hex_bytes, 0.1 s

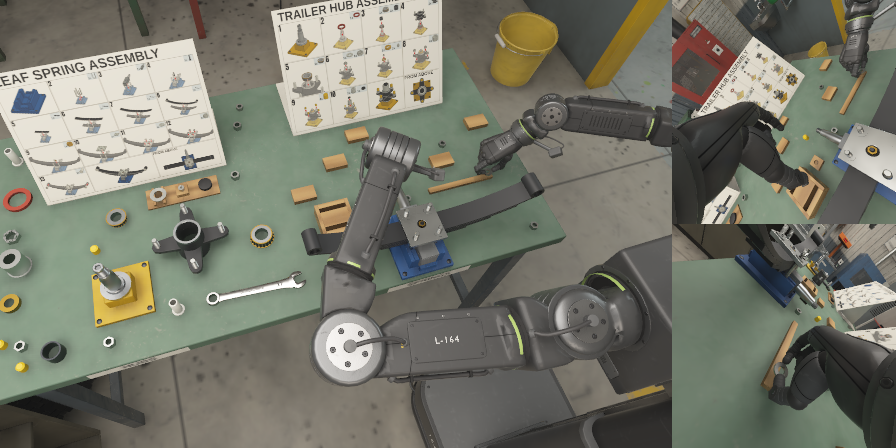R 400 963 683, -5 100 -1, -95 -5 -30, 9, tips 14 23 91, 15 53 92, 5 37 53, -8 35 48, -18 35 43. L 129 755 534, 1 100 0, -14 0 -99, 45, tips 13 0 104, 13 -79 106, 6 -37 62, -8 -34 55, -18 -33 50. Base. Camera 988, 3 88 48, 100 -3 0

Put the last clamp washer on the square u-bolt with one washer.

7FF8047B1800800800FFF80080080080080080080080080080080080080080080080080080080080080071D800800800800800800800800800800800800800800800800800800
